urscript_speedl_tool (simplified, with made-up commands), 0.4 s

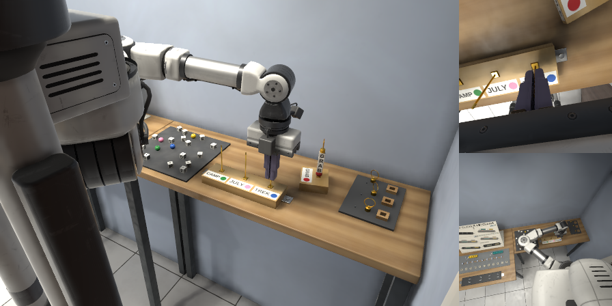R 95 459 658, 0 100 0, 86 0 -51, 2. Base. Camera 1323, 0 52 85, 100 1 0

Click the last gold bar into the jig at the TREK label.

speedl(in_tool([0.002, 0.000, 0.000, -0.01, -0.01, 0.00]), a=5)
rq_move(209)
set_base([0.000, 0.000, 0.000])
